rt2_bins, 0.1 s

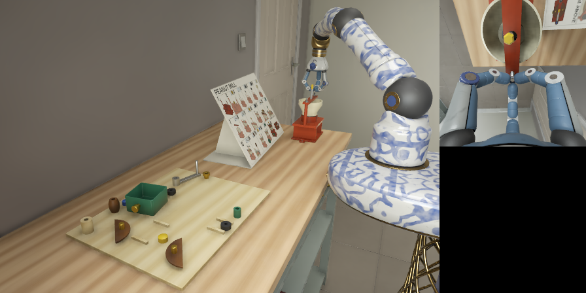R 410 -481 190, 2 3 -100, 87 -50 0, 9, tips 0 -13 133, 11 5 133, -11 6 132. Base. Camera 79 968 475, 46 -81 -35, -87 -49 -2

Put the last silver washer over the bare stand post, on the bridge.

0 128 129 127 128 131 128 255 128 128 128 128 128 128 128 128 128 128 128 128
